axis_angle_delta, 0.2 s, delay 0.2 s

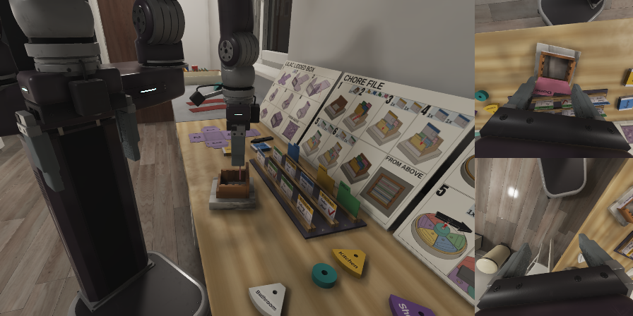R 323 -137 979, 0 0 -100, 0 100 0, 94. L 331 167 886, -1 0 -100, -62 79 0, 70. Base. Camera 665 -261 1140, -55 71 -44, 79 62 0

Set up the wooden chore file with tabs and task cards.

right position: 0.0 0.0 0.0
left position: 0.0 0.0 -0.3; gripper: 6.4
base: 0.0 0.0 0.0
